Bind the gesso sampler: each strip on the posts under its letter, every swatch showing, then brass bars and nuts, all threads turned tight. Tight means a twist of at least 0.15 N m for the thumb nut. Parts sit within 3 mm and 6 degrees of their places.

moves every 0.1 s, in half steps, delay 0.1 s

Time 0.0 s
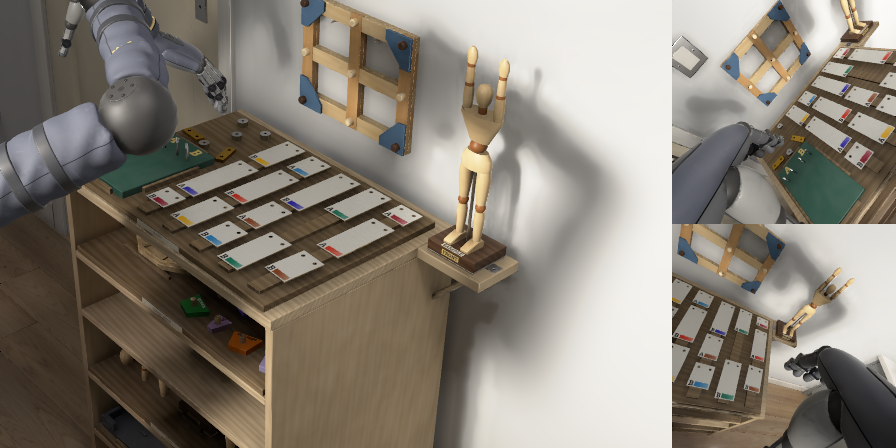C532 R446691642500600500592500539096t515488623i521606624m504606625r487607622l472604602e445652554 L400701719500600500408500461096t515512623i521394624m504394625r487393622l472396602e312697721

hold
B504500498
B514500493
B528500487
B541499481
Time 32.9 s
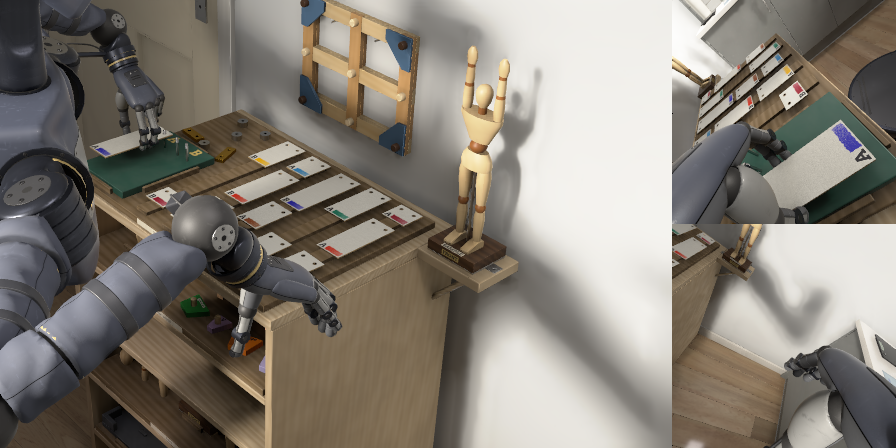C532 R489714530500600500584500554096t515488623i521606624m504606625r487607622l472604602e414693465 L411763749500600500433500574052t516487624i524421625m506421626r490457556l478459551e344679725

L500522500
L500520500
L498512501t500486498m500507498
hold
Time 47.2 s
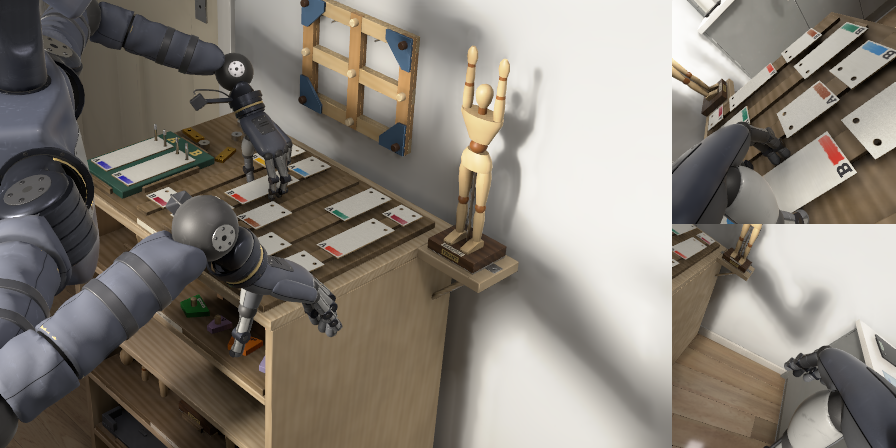C532 R489714530500600500584500554096t515488623i521606624m504606625r487607622l472604602e414693465 L474771721500600500433500574060t515491624i524416625m506415625r490459566l478461560e387694739

hold
Lt500495500i500505500m500504500
Lt500494500m500505500
Li500505500m500505500
Lt500501500i500500501m500505500
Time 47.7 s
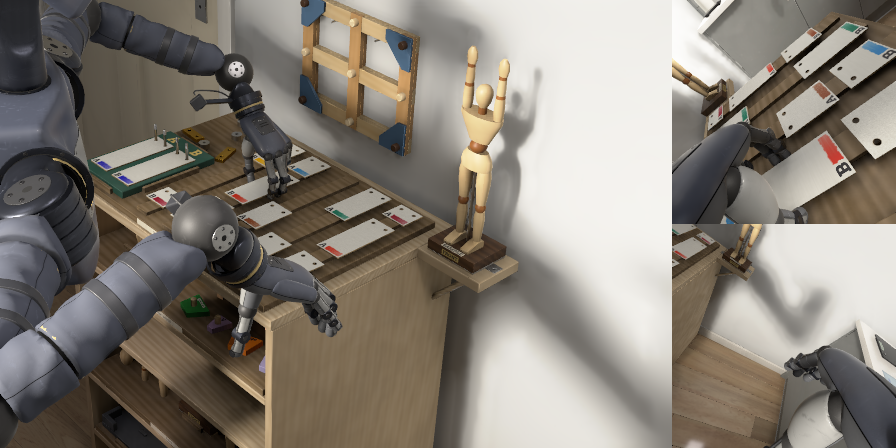C532 R489714530500600500584500554096t515488623i521606624m504606625r487607622l472604602e414693465 L474771721500600500433500574054t515488624i524419625m506419625r490459566l478461560e387694739

Lt500497500i500501500m500501500
Lt501491500i500504500m500502500r500500499l501500498
Lt501485499i499506499m500504499r500500497
Lm500505499l501500497
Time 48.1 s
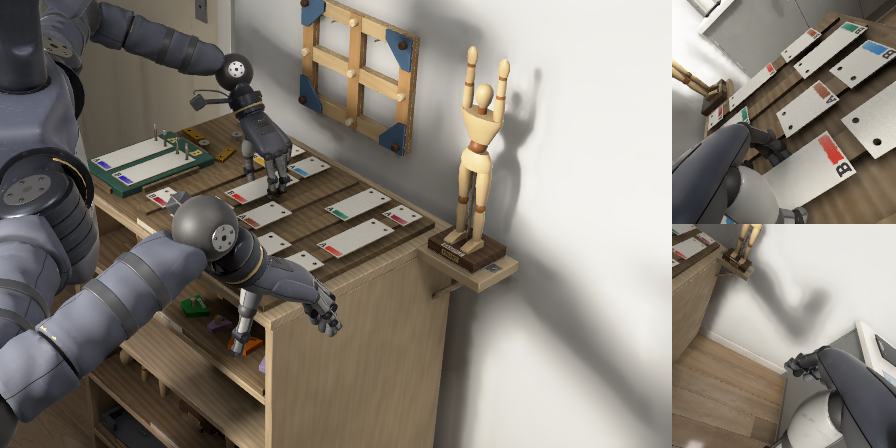C532 R489714530500600500584500554096t515488623i521606624m504606625r487607622l472604602e414693465 L474771721500600500433500574052t515487625i524420625m506420625r490459564l479461558e387694739

Lt501486498i499508499m500507498r500500497
Lr500500497l501500497
Lr500500497
Lt500486498m500506499r500500497l500500498
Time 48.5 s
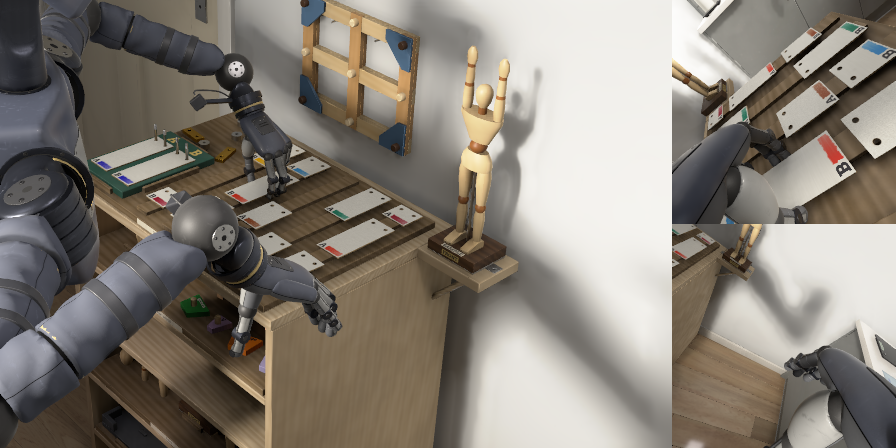C532 R489714530500600500584500554096t515488623i521606624m504606625r487607622l472604602e414693465 L474771721500600500433500574052t515487624i523420625m506420625r490460561l480461555e387694739

Lr500500497l500500498
L500498500
L500492500r499499498l500499498
L500484500
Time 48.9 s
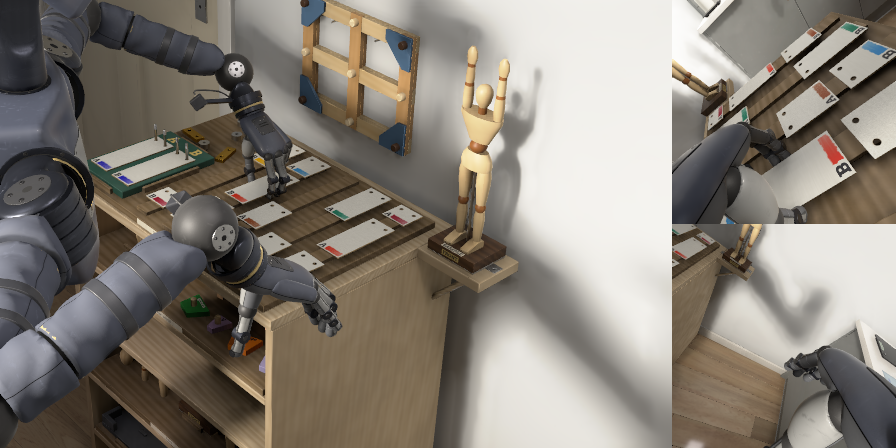C532 R489714530500600500584500554096t515488623i521606624m504606625r487607622l472604602e414693465 L474770721500600500433500574052t515486624i523420625m507420625r490459558l479460552e387694739

L500472500
L494458502r500499499l500499499
L476440505
L455432511
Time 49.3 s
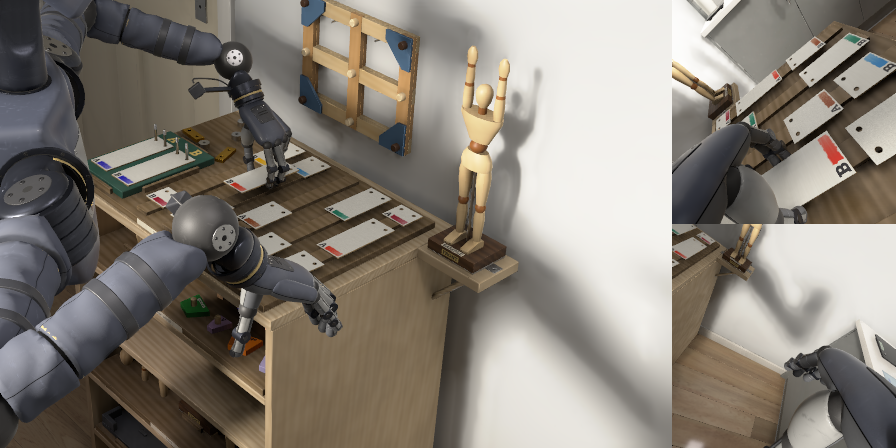C532 R489714530500600500584500554096t515488623i521606624m504606625r487607622l472604602e414693465 L472761721500600500433500574052t515486624i523420625m507420625r490458556l478459551e383691739

L428448519r500498499l500499500
L411472524
L403490524e417472479
L403498524e419478474
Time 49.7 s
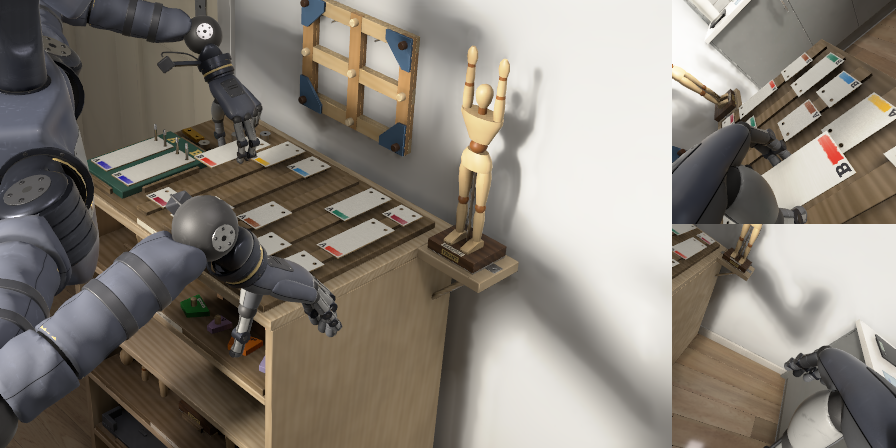C532 R489714530500600500584500554096t515488623i521606624m504606625r487607622l472604602e414693465 L454753726500600500433500574052t515486624i523420625m507420625r490457556l478458551e366684736

L403500524e422478469
L403502526
L403506526
L411508524
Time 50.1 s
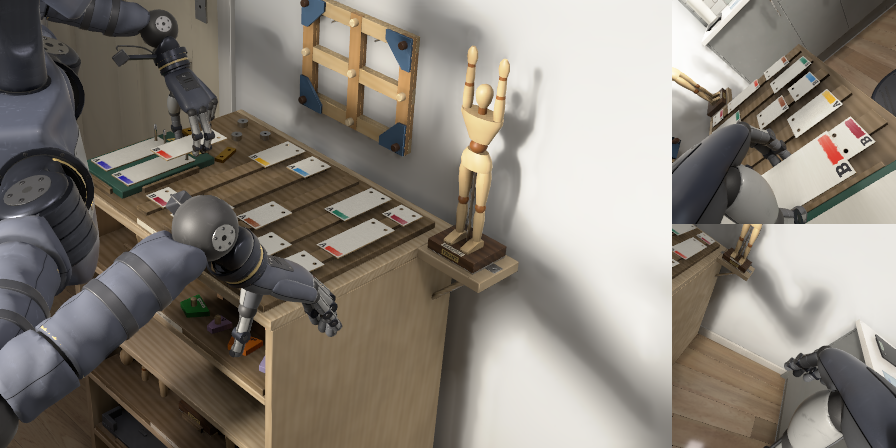C532 R489714530500600500584500554096t515488623i521606624m504606625r487607622l472604602e414693465 L433754732501600500433501574052t515486624i523420625m507420625r490457556l478458551e350679729

L432516518
L455520511501500502500
L479514506
hold
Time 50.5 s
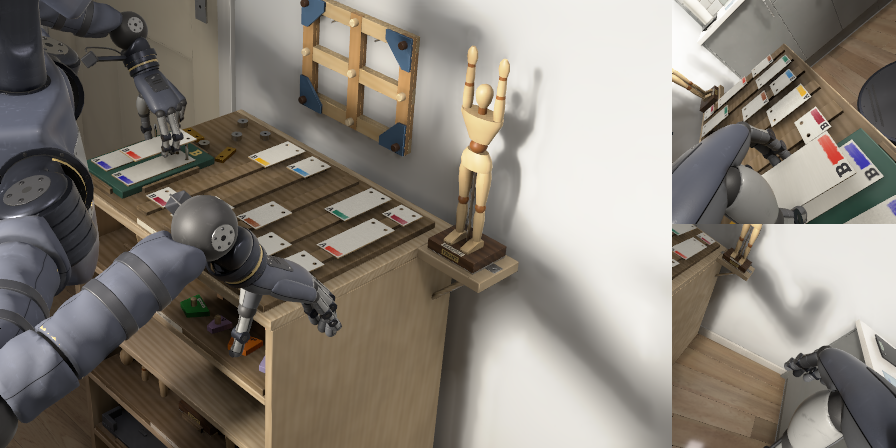C532 R489714530500600500584500554096t515488623i521606624m504606625r487607622l472604602e414693465 L422757734500600500433500574052t515486624i523420625m507420625r490457556l478458551e344677725

hold
hold
L500504500
L499508502500498500500
L499508502
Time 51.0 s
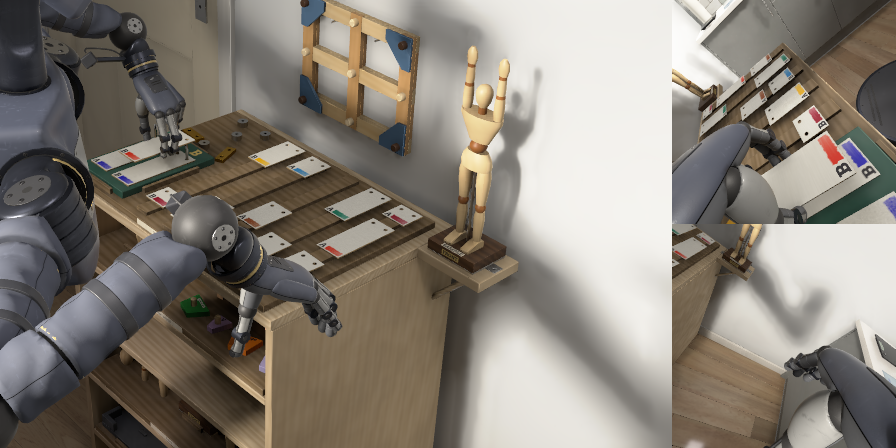C532 R489714530500600500584500554096t515488623i521606624m504606625r487607622l472604602e414693465 L422758735500600500433500574052t515486624i523420625m507420625r490457556l478458551e344677725

L500506500
hold
L500502500
L500504500t502486498m499506499
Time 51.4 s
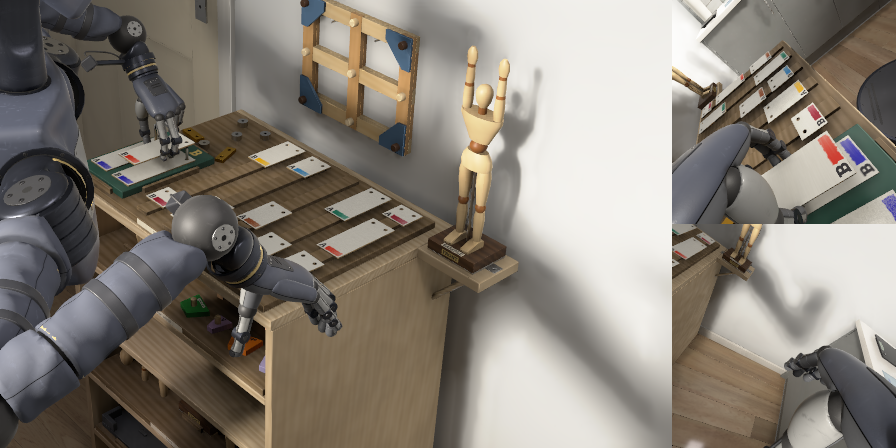C532 R489714530500600500584500554096t515488623i521606624m504606625r487607622l472604602e414693465 L422759735500600500432500574052t515486624i523420625m507420625r490457556l478458551e344677725

hold
L500502500
hold
hold
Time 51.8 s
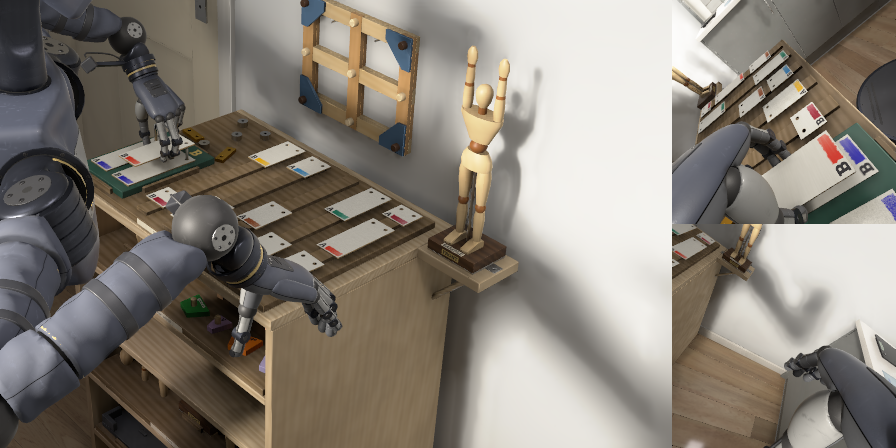C532 R489714530500600500584500554096t515488623i521606624m504606625r487607622l472604602e414693465 L422760735500600500432500574052t515486624i523420625m506420625r490457556l478458551e345678725

hold
L500508500
L500516500
L500522500
L500522500
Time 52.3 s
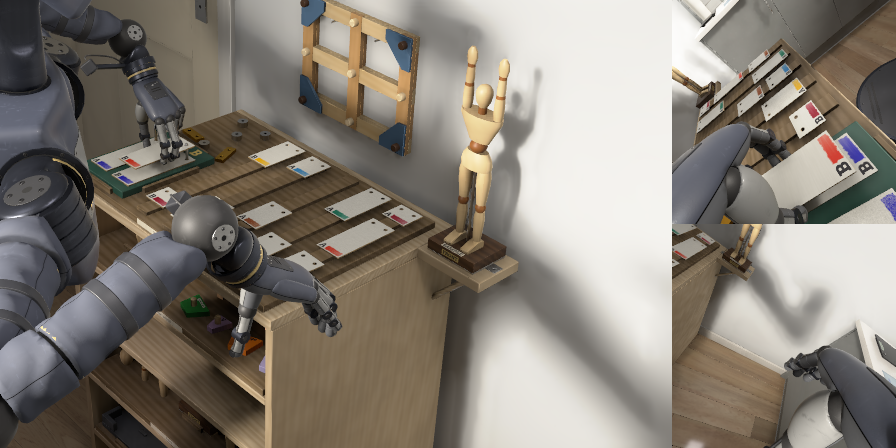C532 R489714530500600500584500554096t515488623i521606624m504606625r487607622l472604602e414693465 L422763735500600500432500574052t516486624i523420625m506420625r490457556l478458551e346678726

L500522500
L500520500t500486499i500507500
hold
hold
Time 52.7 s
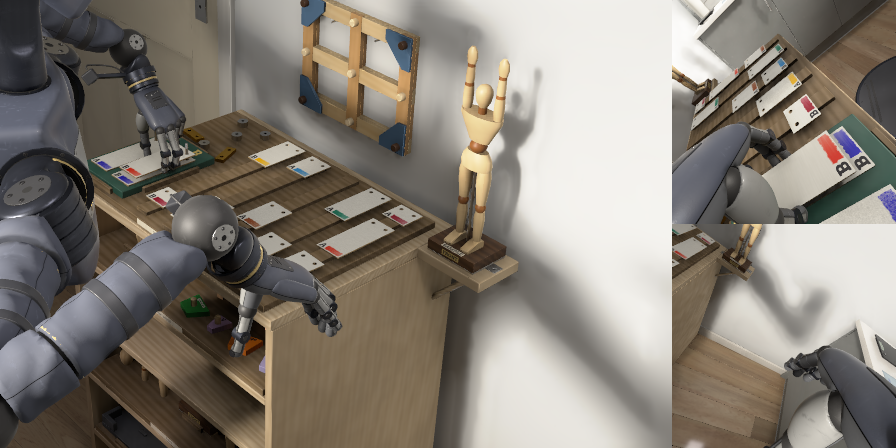C532 R489714530500600500584500554096t515488623i521606624m504606625r487607622l472604602e414693465 L422767735500600500432500574052t515486624i524420626m506420625r490457556l478458551e347679727

L500500500
hold
Lt500490498i500505499m500505499
L499498498t500496500i500502500m500502500
Lt500501500i500499500m500499500
